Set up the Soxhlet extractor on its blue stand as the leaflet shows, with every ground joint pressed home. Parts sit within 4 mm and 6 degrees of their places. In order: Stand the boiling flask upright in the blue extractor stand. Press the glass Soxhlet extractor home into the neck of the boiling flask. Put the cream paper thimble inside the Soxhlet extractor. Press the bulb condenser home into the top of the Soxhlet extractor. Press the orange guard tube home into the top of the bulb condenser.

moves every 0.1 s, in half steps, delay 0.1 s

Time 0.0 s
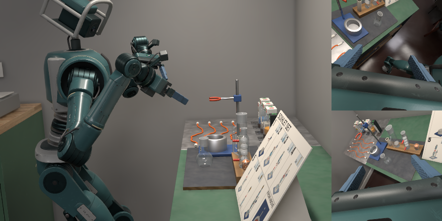C511 R506560612561554558553527420110e428591576 L484561728527566430415482451110e448582811

hold
R500496500 L500496500
R500484500e500484500 L500484500e500484500
R500470500e499470502 L500470500e498470499
R500458500e500458500 L500458500e500458500
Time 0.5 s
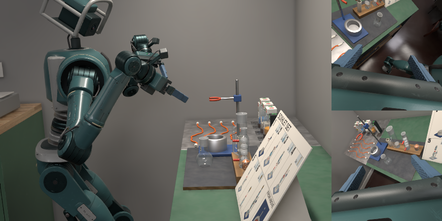C511 R506557612561554558553527420110e428590575 L484558728527566430415482451110e448580811

R500450500e503452495 L500450500e506452499
R500450500e503452495 L500450500e506452499
R500458500e501458498 L500456500e502458501
R500462500e500462500 L500462500e500460500
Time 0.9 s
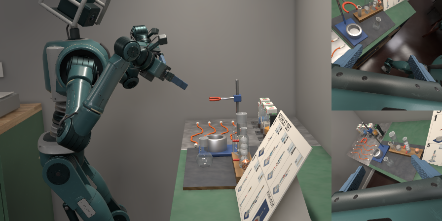C511 R506547612561554558553527420110e428579575 L484548728527566430415482451110e449570811

R500462500e500464500 L500464500e498464499
R500460500e500462500 L500462500e500462500
R500462500e500462500 L500462500e500462500
R500466500e499464502 L500464500e497464501
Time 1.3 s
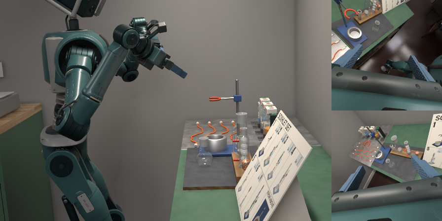C511 R506538612561553558553527420110e429571575 L484539728527566430415482451110e449562811

R500466500e498464503 L500464500e497464501
R500472500e494468506 L500470500e492466502
R500484500e494482506 L500484500e492480502
hold
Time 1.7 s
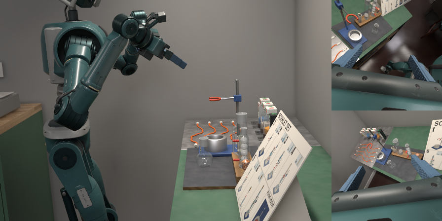C511 R506531612561554558553527420110e428563575 L484532728527566430415482451110e449554811

hold
hold
hold
hold
B500499500
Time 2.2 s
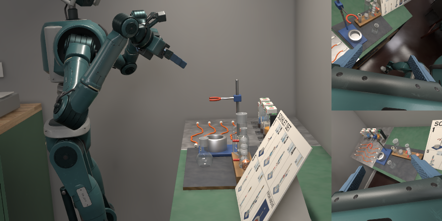C511 R506531612561553558553527420110e428562576 L484532728527566430415482451110e448553811

B500497499
R500500500 B501494497
B501490495
B502487494
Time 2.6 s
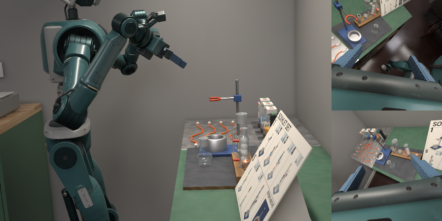C511 R506531610562554558553527419110e428562574 L484532726526566429414482452110e449553810

B502484493
B502481492
B502478491
B503476490
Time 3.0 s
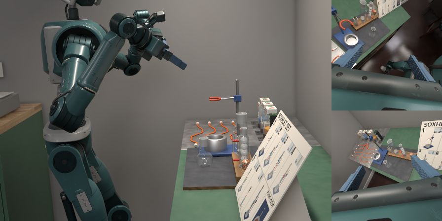C511 R506531600563554556551527418110e427562567 L487532717525566429413482454110e453553802

B503473488
B503471487
B503469487
B504467486
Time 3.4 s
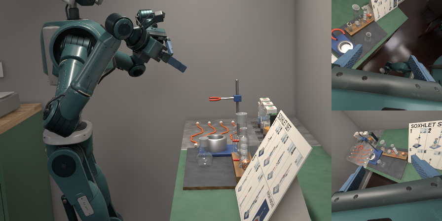C511 R506531585565554554548527416110e425562555 L491532702522566428412482457110e460553789

B504466485
B504464484
L500500500 B504463484
B504462484
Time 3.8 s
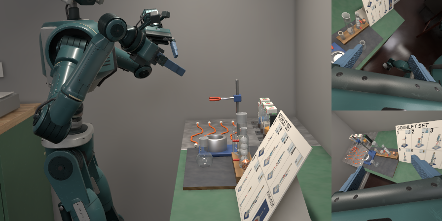C511 R504531565567554551544527414110e423562540 L495532683518566427410482461110e468553772

B504462484
B504462483
B504461483
B504461483
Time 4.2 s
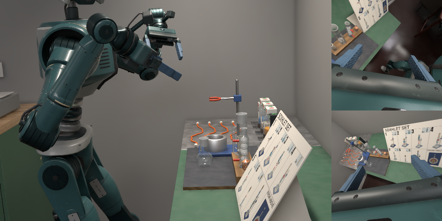C511 R502531544570554548539527412110e419562523 L499532661515566426408482466110e476553752

B504462483
B504463484
B504464485
B504465485
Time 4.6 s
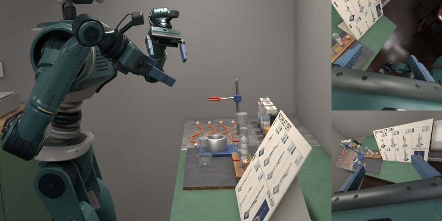C511 R498531523572554544535527410110e415562506 L501532640511566426406482470110e483553732

B503466485
B503468486
B503470487
B503473488
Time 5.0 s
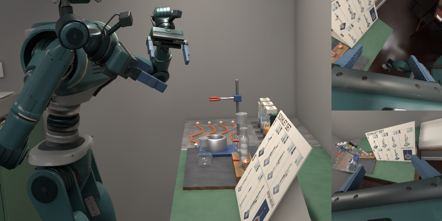C511 R494531504574553541531527409110e410562491 L502532622508566425405482474110e489553714

B503475489
B503478490
B502480491
B502483493
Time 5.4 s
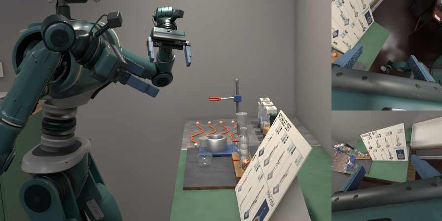C511 R491531491575553538528527408110e406562480 L503532608505566425404482478110e492553700

B502486494
B501489495
B501493497
B501496499
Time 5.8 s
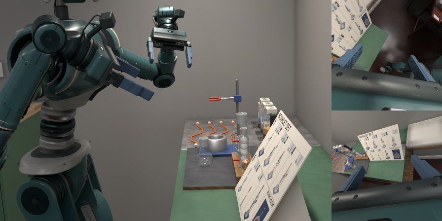C511 R489531484576554537526527407110e403562473 L503532601504566425404482479110e494553692

hold
hold
hold
hold
hold
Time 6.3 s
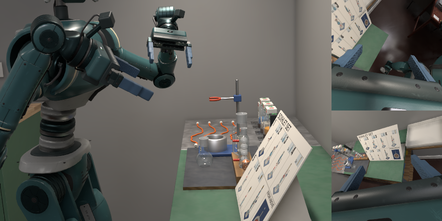C511 R489531483576554537526527407110e403562472 L503532600504566425404482479110e494553691

L505520515499494497460
L510540533498488496460
L514558548496484492461
L516570556495480489500
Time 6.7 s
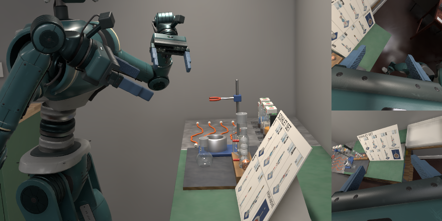C511 R489531483576554537526527407110e403562472 L504538605510565424405484474091e489556696

L516570556497478491500e377514574
L515566550497482493500e385510554
L517566550496482492500e389544513
L519572555496480492500e381578477
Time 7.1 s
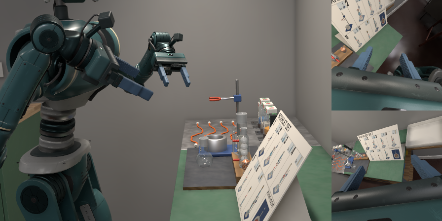C511 R489531483576553537526527407110e403562472 L508553617525561425409489461066e463561710

L517578561496476492500e368574464
L515582565497474491500e363540472
L515584568497476491500e370522472
L517586569497476491500e385520460
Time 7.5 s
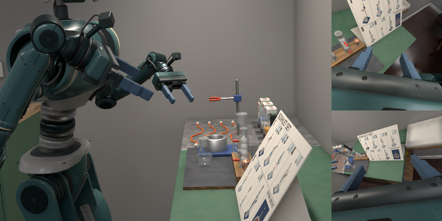C511 R489531483576553537526527407110e403562472 L512569630543555428416494446066e435574705

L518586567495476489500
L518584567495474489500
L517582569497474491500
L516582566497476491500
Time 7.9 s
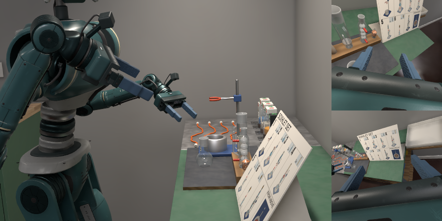C511 R489531483576554537526527407110e403562472 L517588645560548436428498431066e413578695

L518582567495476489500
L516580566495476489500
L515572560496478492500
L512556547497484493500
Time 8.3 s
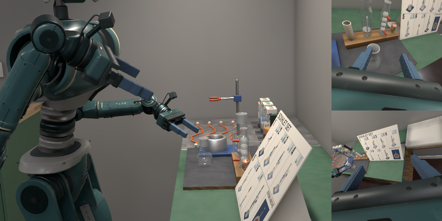C511 R489531483576554537526527407110e403562472 L521606660574541446441500419066e405580685

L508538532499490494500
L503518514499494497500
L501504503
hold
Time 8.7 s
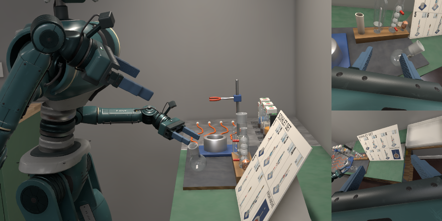C511 R489531483576554537526527407110e403562472 L522612666579537451447500415066e405583680

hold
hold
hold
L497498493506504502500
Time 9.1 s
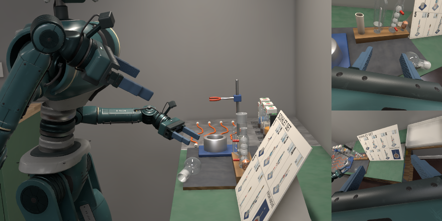C511 R489531483576554537526527407110e403562472 L522612666579537451447500415066e405583680

L495498485513510502500
L494498480521516502500
L492496473527520503500
L490496472528522504500e508490524
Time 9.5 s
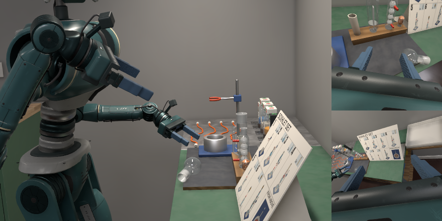C511 R489531483576554537526527407110e403562472 L521612662574544449440510421066e405582684

L490496472529522503500e512492522
L491496470528522502500
L491496470527520503500
L490496472528520504500
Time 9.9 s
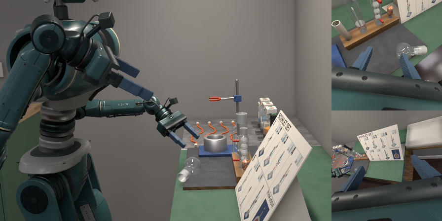C511 R489531483576554537526527407110e403562472 L519611656565557449428524435066e407579689

L492496473529522503500
L492496473529522503500
L490498475528522504500
L490500475528522502500
